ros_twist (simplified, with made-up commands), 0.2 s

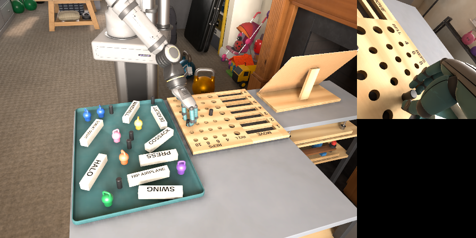R 448 305 39, 1 4 -100, 81 59 3, 21, tips 12 22 105, 18 57 106, 3 56 105. Base. Camera 1133 298 548, -80 -3 -60, -7 100 5

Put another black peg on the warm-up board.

twist: {linear: {x: 0.029, y: -0.044, z: 0.080}, angular: {x: -0.03, y: 0.01, z: -0.09}}
gripper: {position: 0.023}
thumb: {thumb_x: 0.003, thumb_y: -0.005, thumb_z: -0.001}
index: {index_x: 0.000, index_y: 0.006, index_z: 0.000}
middle: {middle_x: 0.005, middle_y: 0.007, middle_z: 0.001}
cmd_vel: {linear: {x: 0.000, y: 0.000}, angular: {z: 0.00}}
